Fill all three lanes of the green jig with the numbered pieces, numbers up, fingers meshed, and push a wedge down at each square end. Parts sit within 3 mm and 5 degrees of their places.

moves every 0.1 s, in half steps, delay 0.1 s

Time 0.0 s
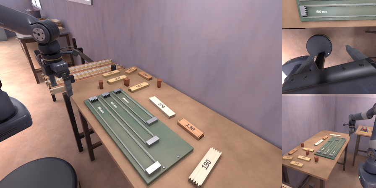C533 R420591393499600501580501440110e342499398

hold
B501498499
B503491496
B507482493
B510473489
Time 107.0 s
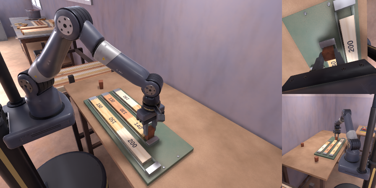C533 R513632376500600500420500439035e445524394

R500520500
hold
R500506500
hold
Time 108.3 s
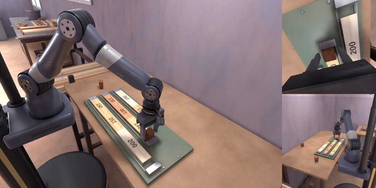C533 R513635375500600500420500439062e447526394

R502456517500496500500
R508448546498490499500
R512456574497486498500
R515472592497484498500
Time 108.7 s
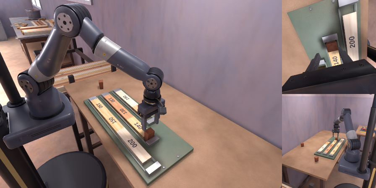C533 R514626382501600499424500435062e444522397

R518490602497482498500
R519496605498480496500
R519498607498478496500
R519500607500480497500
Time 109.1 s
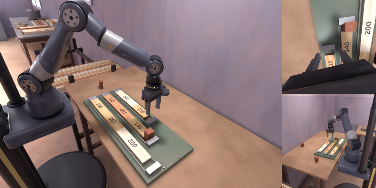C533 R518623405503600497434500425062e443520408

R519500605500480497500
R519500605498480496500
R520498606498480496500
R519498607498480496500
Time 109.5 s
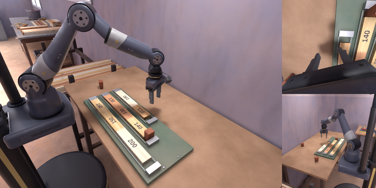C533 R522624428506600496446500416062e445522419

R519498607498480496500
R519500605500480497500
R519498605501480496500
R517498606499480494500
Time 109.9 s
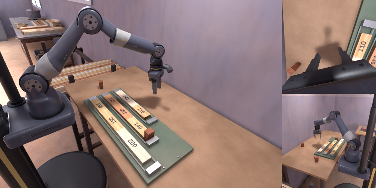C533 R526624452509600496460499408062e448527431

R519498605499480494500
R519498605500480497500
R519498607500480497500
R519500605499480494500
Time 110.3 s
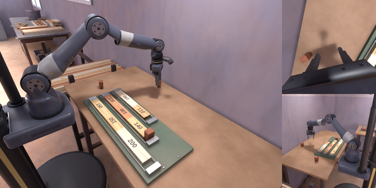C533 R531623476512599496474499403062e451535442

R518500602499480494500
R518504599501480496500
R516510582501484496500
R509514557501490496500
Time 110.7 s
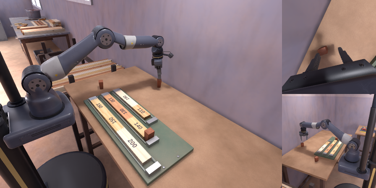C533 R535625498516599498489499401062e454550454

R503512530501494498500
R501506508
hold
hold
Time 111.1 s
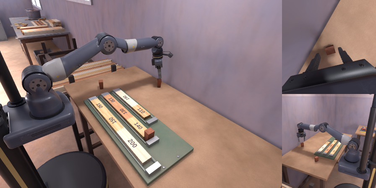C533 R536627504517599498493500400062e455559459

hold
hold
hold
R500496497
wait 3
R498518496500496500500
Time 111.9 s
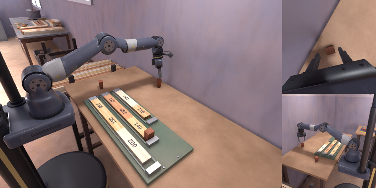C533 R536627504517599499493500400062e455559459

R496536495501492498493
R495542496
R497538498500498500492
R498536499
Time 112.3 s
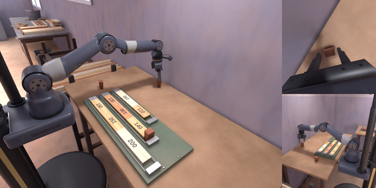C533 R536633504518598500497500400055e455558459

R501528498
R498516499
R498504499
hold
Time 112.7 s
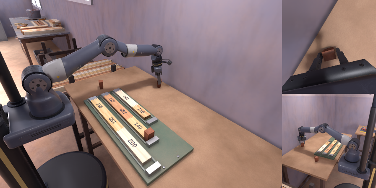C533 R536640504517599499497500400048e456561459

R500498497500500500460
R500498497500500500460
R498498499500500500460
hold
